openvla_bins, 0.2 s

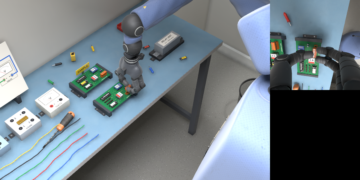R -29 -14 1790, -7 63 78, 74 56 -38, 6, tips 0 -16 159, 15 12 160, -15 12 160. Base. Camera 1373, 1 -68 -74

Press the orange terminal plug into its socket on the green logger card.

128 130 130 128 128 128 0 128 128 128 128 128 128 128 128 128 128 128 128
